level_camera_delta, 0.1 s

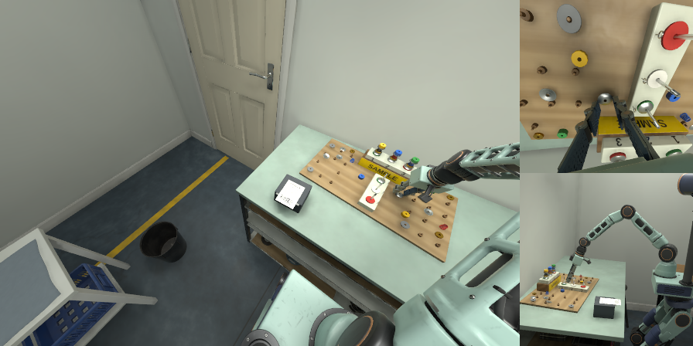R 606 624 398, 13 94 31, -93 0 38, 30. Base. Camera 672, 0 78 62, 100 0 0

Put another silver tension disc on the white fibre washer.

R485470502500494500497
